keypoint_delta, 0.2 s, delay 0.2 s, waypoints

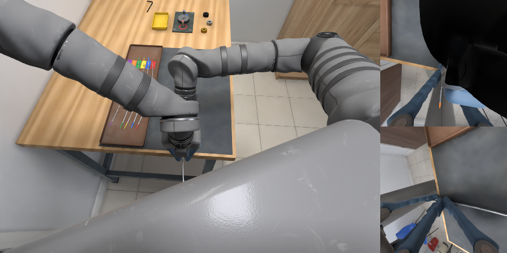R -23 587 245, -5 82 -57, 5 57 82, 0. L -23 594 205, 0 100 0, 100 0 -1, 13. Camera 605, 0 89 46, 100 0 0

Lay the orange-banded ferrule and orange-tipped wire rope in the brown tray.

R500508494503495492503501499 L500503500494500500506500500
